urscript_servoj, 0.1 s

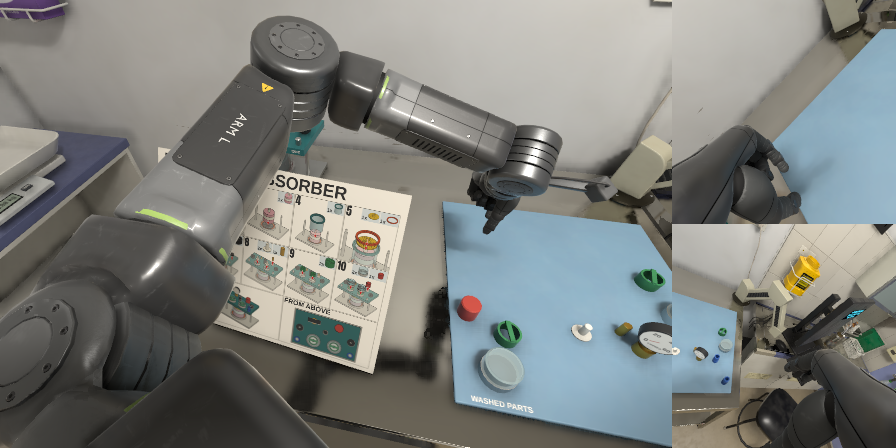R joints 122 65 -60 94 89 -115 28, 366 -388 483, 0 0 -100, 100 0 0, 96, tips 15 -12 123, 21 106 124, 4 106 125, -13 107 122, -28 104 102. L joints 105 25 -114 92 64 -70 93, 568 118 126, 1 1 -100, -95 -31 -1, 15, tips 15 -26 124, 15 -68 125, 7 -43 74, -10 -41 66, -22 -39 59. Torso joints 377. Base. Head 41 45. Camera 54 52 549, 53 47 -71, 66 -75 0
servoj([2.1259, 1.1356, -1.0482, 1.6389, 1.5593, -2.0098, 0.4903]) # right
rq_move(0) # right
set_thumb([0.015, -0.012, 0.123]) # right
set_index([0.021, 0.106, 0.124]) # right
set_middle([0.004, 0.106, 0.125]) # right
set_ring([-0.013, 0.107, 0.122]) # right
set_little([-0.028, 0.104, 0.102]) # right
servoj([1.8364, 0.4352, -1.9941, 1.5990, 1.1193, -1.2259, 1.6155]) # left
rq_move(216) # left
set_thumb([0.015, -0.026, 0.124]) # left
set_index([0.015, -0.068, 0.125]) # left
set_middle([0.007, -0.043, 0.074]) # left
set_ring([-0.010, -0.041, 0.066]) # left
set_little([-0.022, -0.039, 0.059]) # left
set_torso([0.377])
set_base([0.000, 0.000, 0.0000])
set_head([0.7196, 0.7867])

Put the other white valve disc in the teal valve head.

servoj([2.1270, 1.1342, -1.0479, 1.6377, 1.5595, -2.0111, 0.4910]) # right
servoj([1.8108, 0.3193, -1.9747, 1.5592, 1.1217, -1.2424, 1.6574]) # left
set_little([-0.021, -0.039, 0.059]) # left
set_base([0.000, 0.000, -0.0006])
